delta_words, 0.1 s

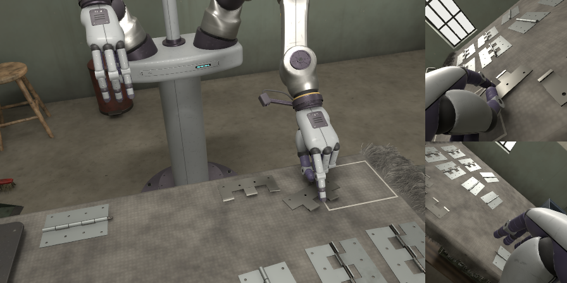R -211 322 696, 0 100 0, 28 0 -96, 106, tips 16 -12 136, 28 115 137, 5 116 138, -18 116 134. L 188 535 603, 3 99 -14, -22 14 96, 0, tips 36 -86 104, 30 -125 132, 6 -28 83, -11 -25 77. Camera 533, -3 58 82, 100 6 0

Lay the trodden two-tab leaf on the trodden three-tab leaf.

R right 0 L right 9 away 13 tipaway 0t501500500i500502501m500500500r500500500
